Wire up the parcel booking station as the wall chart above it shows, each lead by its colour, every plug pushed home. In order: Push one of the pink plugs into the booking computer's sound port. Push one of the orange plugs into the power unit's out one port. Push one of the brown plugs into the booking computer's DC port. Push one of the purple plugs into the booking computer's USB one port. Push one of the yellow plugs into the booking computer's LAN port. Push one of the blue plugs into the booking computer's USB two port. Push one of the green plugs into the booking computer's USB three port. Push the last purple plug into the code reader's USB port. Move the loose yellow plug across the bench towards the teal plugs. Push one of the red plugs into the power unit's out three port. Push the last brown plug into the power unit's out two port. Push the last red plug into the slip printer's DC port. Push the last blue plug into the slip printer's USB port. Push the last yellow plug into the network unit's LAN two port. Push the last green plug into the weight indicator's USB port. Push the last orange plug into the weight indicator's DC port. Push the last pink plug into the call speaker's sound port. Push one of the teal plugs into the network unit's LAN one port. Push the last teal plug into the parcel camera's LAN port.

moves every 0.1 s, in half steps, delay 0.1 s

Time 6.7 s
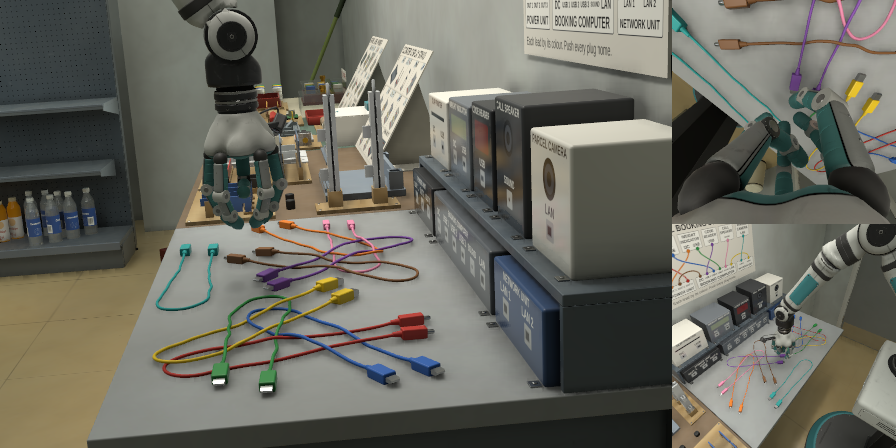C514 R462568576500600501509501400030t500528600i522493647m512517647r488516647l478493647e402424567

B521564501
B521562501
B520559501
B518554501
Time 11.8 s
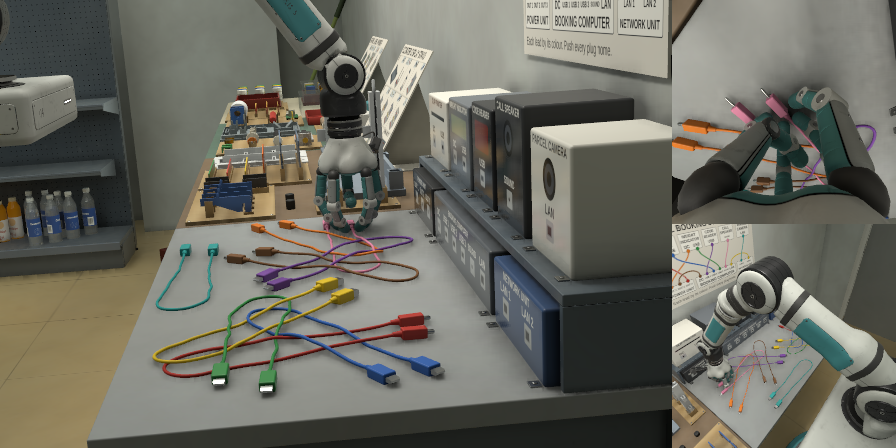C514 R497588637501600500509500400029t500528600i521493646m511516647r488516647l478493647e432448621

hold
Rm501501499r501500500l502500500
Rm503502499
Rr500499499
Ri494502500m501500500l503501499
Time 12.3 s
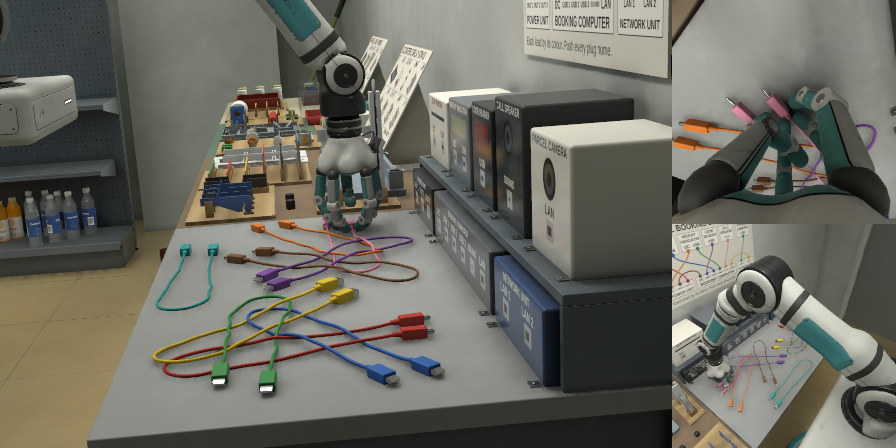C514 R497588637500600501509501400031t500528600i522493646m513517646r489517647l478493647e432448620

Rm499499500l505502500
Rl505502500
Ri494502500
Ri494502499l503501500
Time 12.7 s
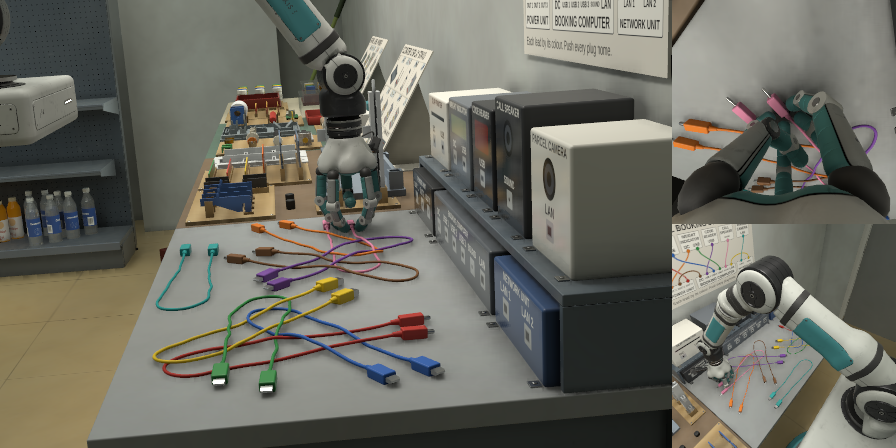C514 R497588637500600501509501400030t500528600i516495647m513517646r488516646l483494647e432448620

hold
Ri495502499l503501500
Ri497501501l503501500
Ri496501500
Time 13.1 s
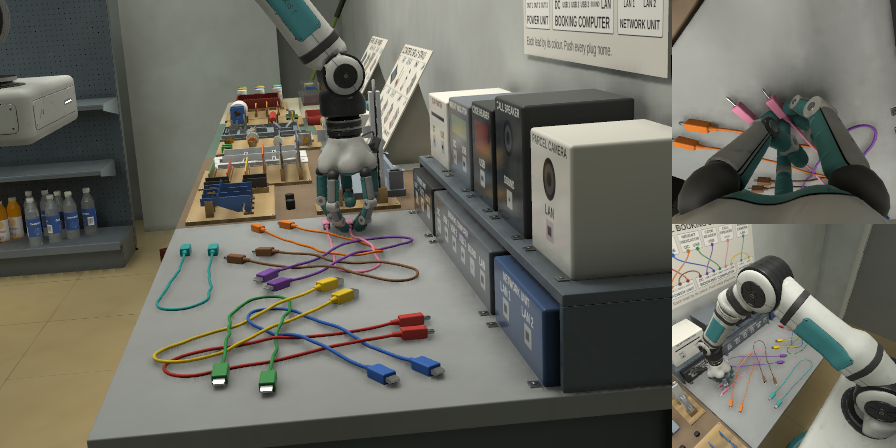C514 R497588637500600501509501400030t500528600i511496646m512516646r488516646l485495647e432447620

hold
Ri495501498l502501499
Ri495502498
Rt500500499i494502497
R499494497i494501496
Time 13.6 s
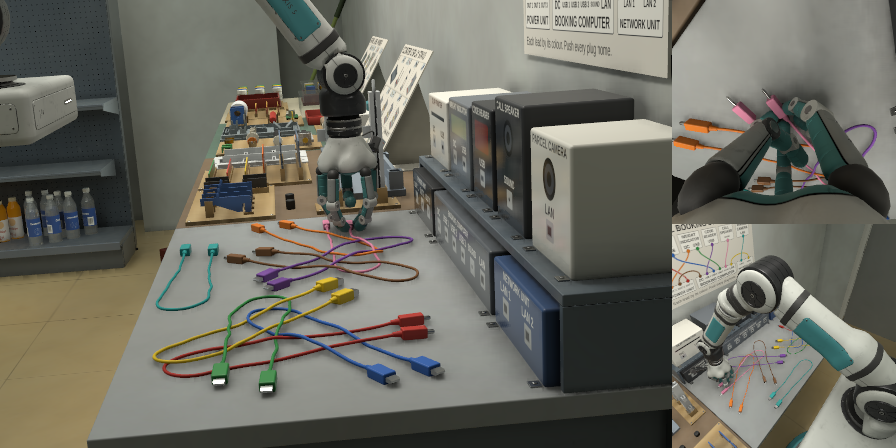C514 R497588637500600501509501400030t500528600i510497648m512516646r488516646l485496648e432447620

R499468493500504500500t500500501i496500497
R500434485501510498500i498499498r501501501
R502406464507534492500i498499498
R502398441515560489500
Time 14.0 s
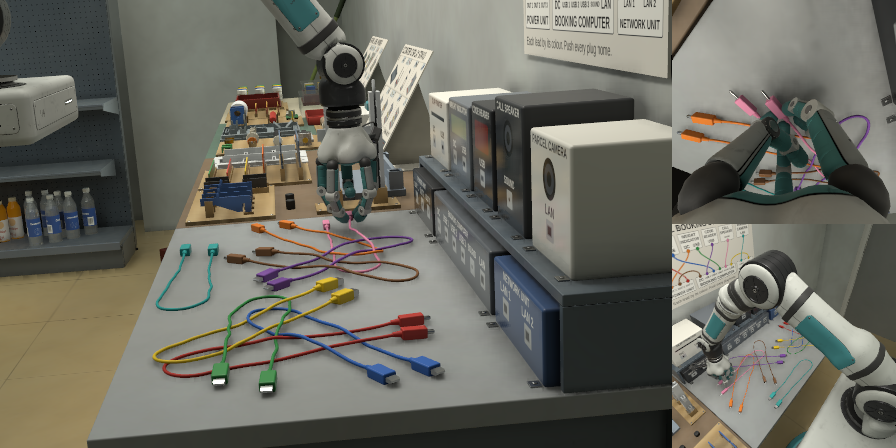C514 R497579635502600501503501400030t500528600i509497646m512516646r488517647l484496648e427439617

R508430411516576492500i498500499l504501499
R512470390514580497500
R515494379515578500500
R516498375514576497500
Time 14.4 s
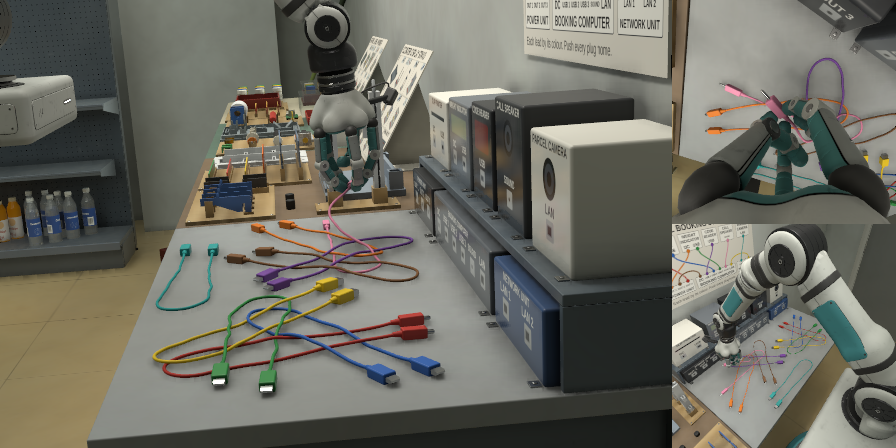C514 R499567616510599509450513414030t500528601i510497646m512516646r488517647l485496648e422432604

R514500370512574496500
R514498365510568496500
R516498364507554494500
R516498364502540494500
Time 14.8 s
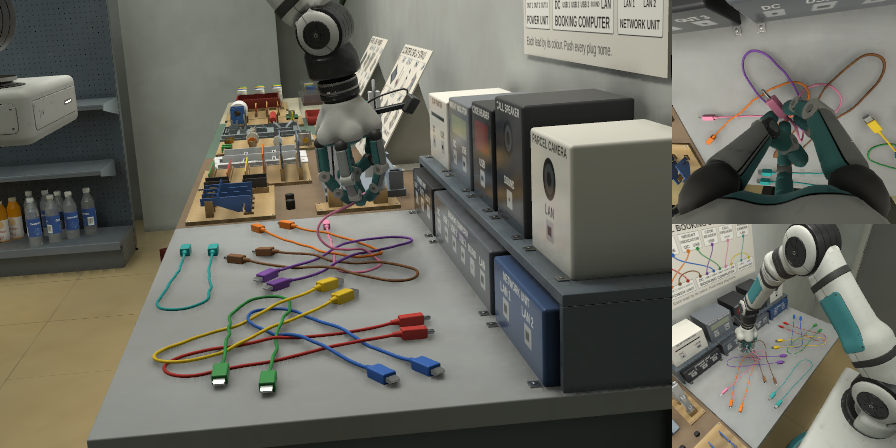C514 R504567588518598511415522452030t500528600i510497647m512516646r488517647l485496648e422433590

R515500366500532494500
R515500366499528493500
R515498366499528493500
R515498366497528492500
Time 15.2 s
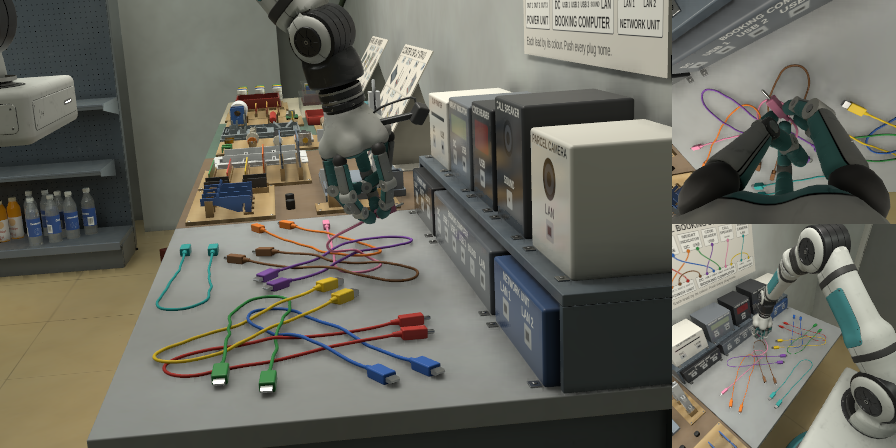C514 R508567559525597507407526474030t500528601i510497647m512516646r489517647l485496648e422437578

R515504368497526490500
R515516379497522490500
R516550422500516496500
R518580477501508503500
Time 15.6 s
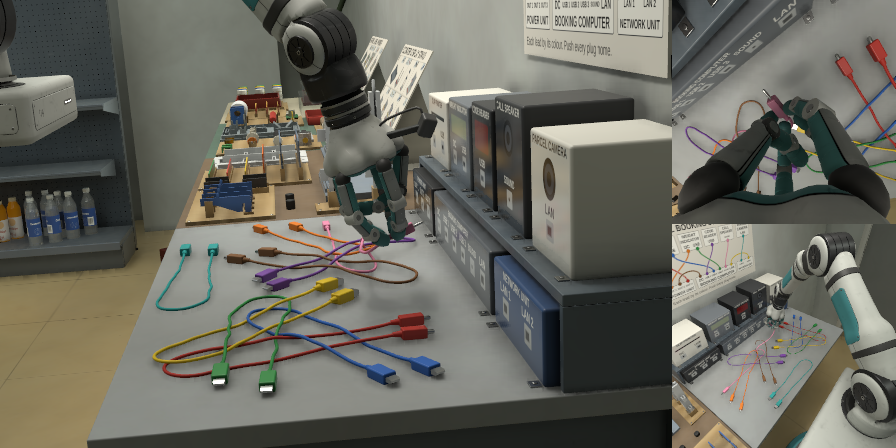C514 R512570532531595502405531490030t500528600i510497647m512516646r488517647l485496648e424446567

R519572527
R518542551500498500500
R508514538
R500504515
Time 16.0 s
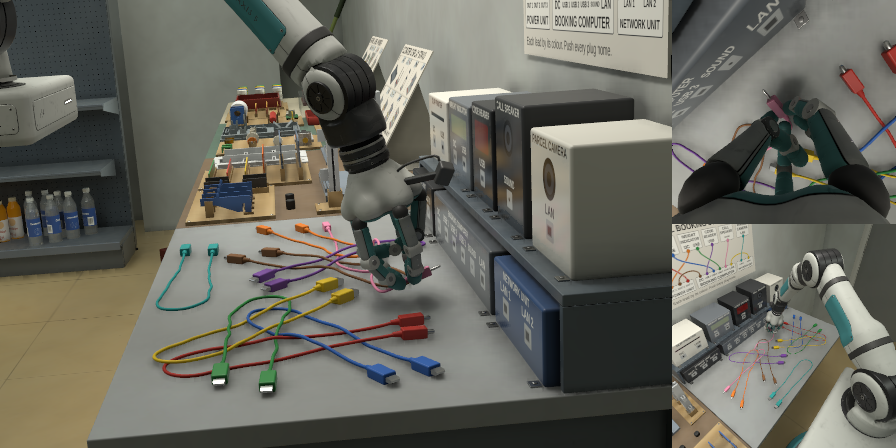C514 R516583537529596503405529492030t500528601i510497647m512516646r488517647l485496648e429454568

hold
hold
hold
hold
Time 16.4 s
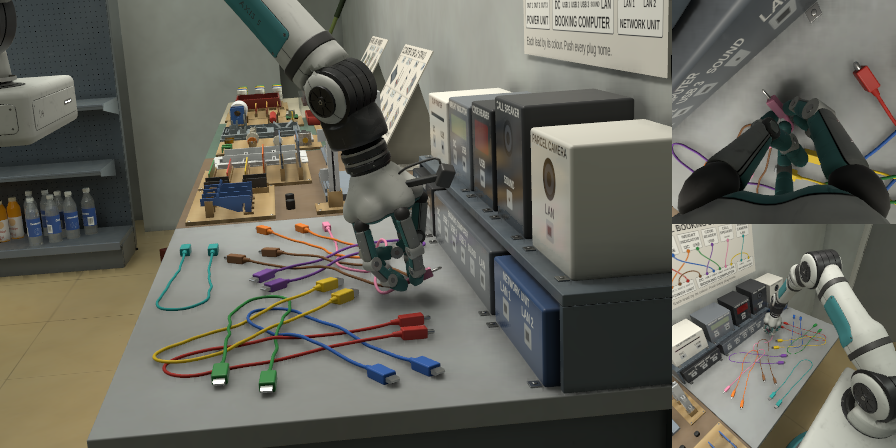C514 R516583538530595503405530492030t500528600i510497647m512516646r488517647l485496648e429454568

hold
R498496504
hold
hold
hold
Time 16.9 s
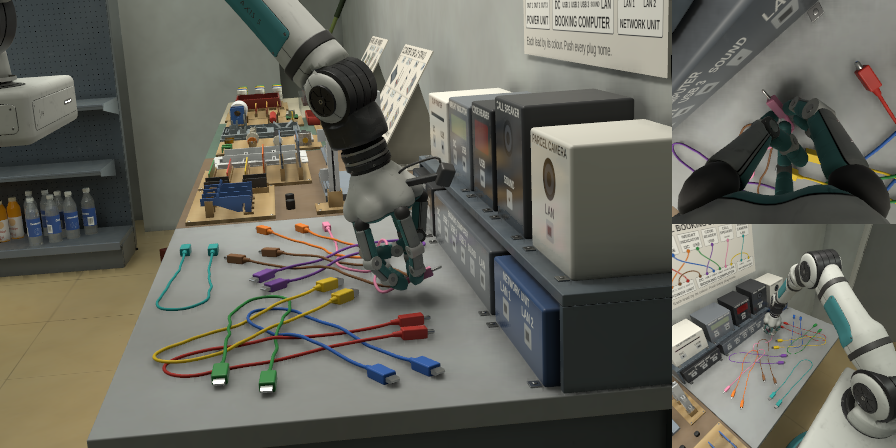C514 R516583538530595503405530492030t500528601i510497647m512516646r488517647l485496648e429454568

hold
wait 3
R514504502501496492500
R531510504502494484500
R533508503501496487500
